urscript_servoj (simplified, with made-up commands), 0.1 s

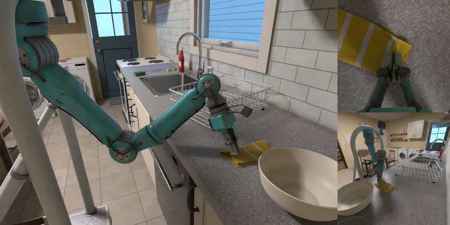R joints 25 32 102 -18 -110 -152, 882 -344 944, 21 -42 -88, -89 -45 1, 2. Camera 499 -804 1339, 29 87 -41, 94 -34 -4
servoj([0.4338, 0.5647, 1.7746, -0.3187, -1.9258, -2.6516])
rq_move(250)

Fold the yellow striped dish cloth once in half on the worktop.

servoj([0.4313, 0.5549, 1.7826, -0.3197, -1.9256, -2.6491])
rq_move(255)
